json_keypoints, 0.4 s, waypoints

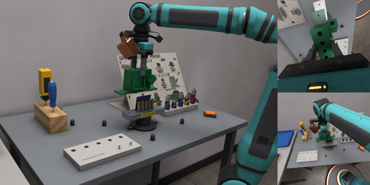R 413 271 247, 0 1 -100, -99 -11 0, 46. Camera -465 864 474, 79 -54 -29, -55 -83 7
{"arm": {"points": [412.5, 270.3, 366.6, 445.5, 274.7, 246.7, 380.1, 267.6, 246.5]}}

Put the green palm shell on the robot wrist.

{"arm": {"points": [410.0, 226.9, 348.3, 437.9, 229.6, 228.3, 382.7, 223.7, 228.2]}}
